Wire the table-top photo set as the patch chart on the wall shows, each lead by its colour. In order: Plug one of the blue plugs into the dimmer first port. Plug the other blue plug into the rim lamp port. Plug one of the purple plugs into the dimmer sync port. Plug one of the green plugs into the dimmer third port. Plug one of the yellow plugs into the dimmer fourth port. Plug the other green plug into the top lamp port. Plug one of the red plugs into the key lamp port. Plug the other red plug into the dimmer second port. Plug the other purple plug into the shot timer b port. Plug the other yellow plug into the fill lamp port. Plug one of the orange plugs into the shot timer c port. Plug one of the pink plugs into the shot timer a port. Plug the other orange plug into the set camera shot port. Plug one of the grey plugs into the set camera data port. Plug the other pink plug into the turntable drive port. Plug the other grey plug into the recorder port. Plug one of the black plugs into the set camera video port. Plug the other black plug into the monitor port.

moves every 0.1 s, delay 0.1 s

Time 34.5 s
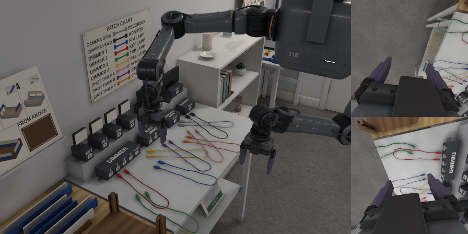C531 R474713563500600500415500553094e495615627 L572718521500600500415500553094e656688542

hold
L501500499
L504502498
L509506495
L515509490501499501500
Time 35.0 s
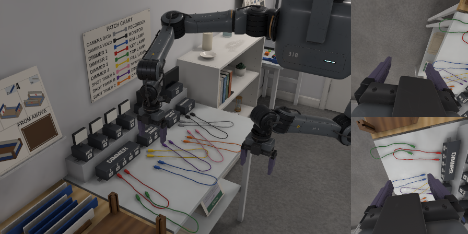C531 R474713563500600500415500553094e495615627 L573718521500600500415500553094e657689542

L522512486501499502500e520507510
L530515483e526508513
L539518481499499501500e532509513
L547519477498498501500e538508514
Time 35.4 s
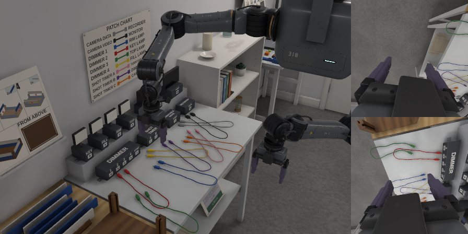C531 R474713563500600500415500553094e495615627 L584724514498600501414498552094e665691545

L556519475497499500500e542506516
L565518474495500499500e547503518
L573516473493500498500e551500520
L580511473492501496500e554495521
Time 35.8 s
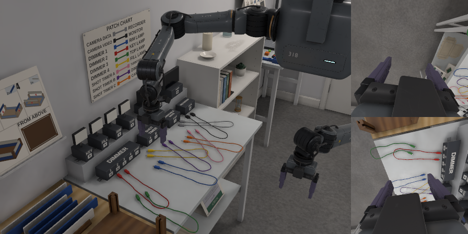C531 R474713563500600500415500553094e495615627 L611732503498600495414501551094e684694553

L584505474490502495500e555491521
L586500473488502495500e556486521
L587497472487500495500e555481521
L583496471487496496500e549478519
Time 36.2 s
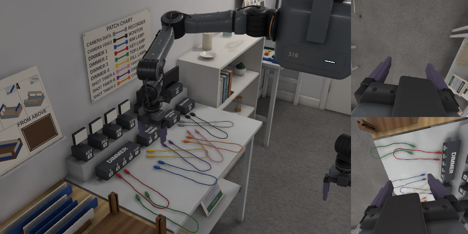C531 R474713563500600500415500553094e495615627 L648734491504598479416515551094e708690563

L575498471487491499500e541477517
L570499470487487503500e535478516
L567500471488485506500e529479516
L566499473488483508500e525479515
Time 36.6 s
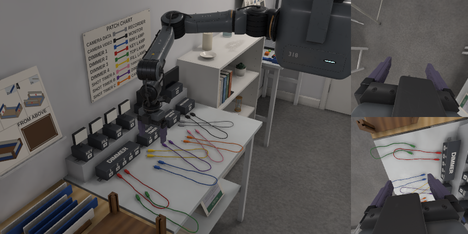C531 R474713563500600500415500553094e495615627 L682733478508592461409522534094e725681573

L564497476488483509500e523480513
L562493479488484509500e520481513
L558489483489486509500e516482513
L553487487490488508500e513484512
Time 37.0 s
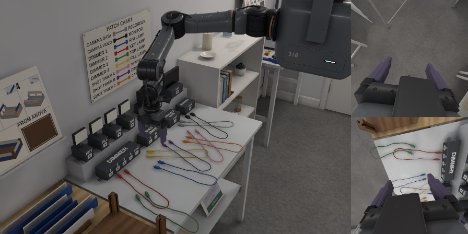C531 R474713563500600500415500553094e495615627 L710731468507585448401512508094e735673579

L546486491492491506500e510486511
L538487494493493505500e508488509
L530488495494494504500e506490507
L522491496496495503500e504494505
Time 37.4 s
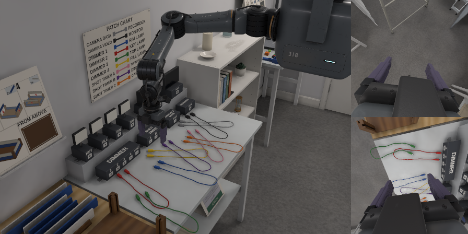C531 R474713563500600500415500553094e495615627 L729725464506579439400503493094e740666583

L513494498497497502500e502496503
L506497499e501498502
hold
hold
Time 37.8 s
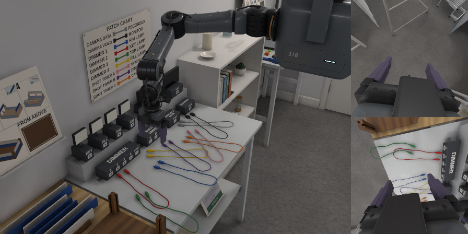C531 R474713563500600500415500553094e495615627 L734723464506577436401500490094e741664585

hold
B500500499
B500500495
B500499489
B500498484
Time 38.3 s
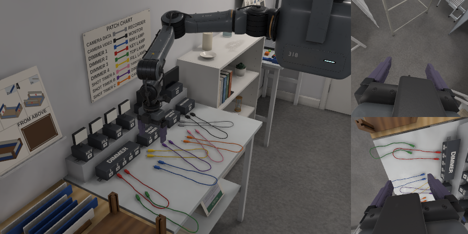C531 R474713565500600500416500554094e496615628 L733723463506577436400500491094e741664584

B499498479
B499498474
B499497468
B499497464
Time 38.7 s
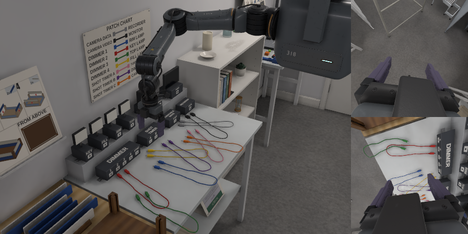C531 R472713578500600500420500559094e497615638 L722723457501577436400500498094e739664578

B499496459
B499496455
B499496450
B498495446
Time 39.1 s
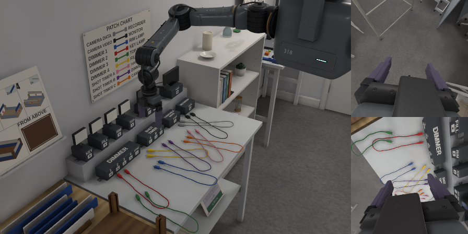C531 R470713601500600500428500570094e503615656 L702723448493577436401500511094e735664567

B498495442
B498495439
B498494435
B498494431
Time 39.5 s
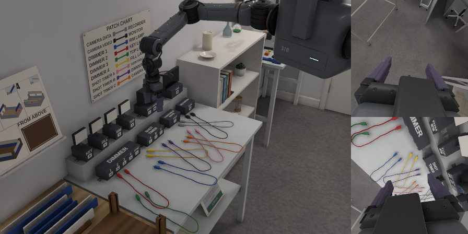C531 R472713633500600500442500582094e515615681 L673723441482577439404500529094e728664552

B498494428
B498494426
B498493424
B498493422
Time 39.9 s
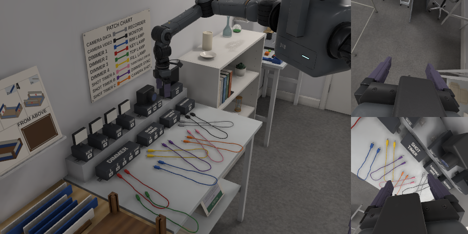C531 R483713672500600500462500592094e535615708 L636723439468577444413500550094e714664535

B498493420
B497493418
B497493417
B498493416
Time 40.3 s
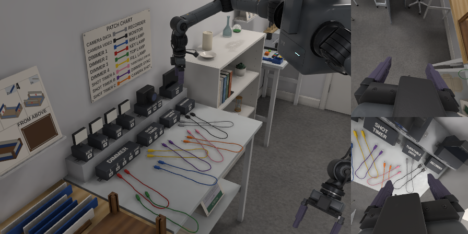C531 R505713710500600500486500599094e564615732 L595723447455577454428500570094e696664521

B498493416
B497493415
B497492415
B498492416
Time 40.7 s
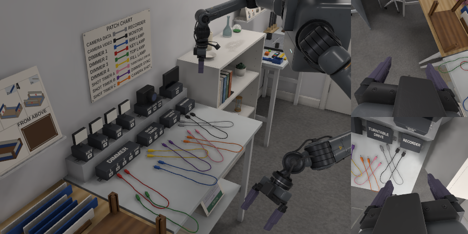C531 R538713743500600500512500599094e600615749 L556723466445577467449500586094e672664511

B498493418
B497493419
B497493419
B498493421
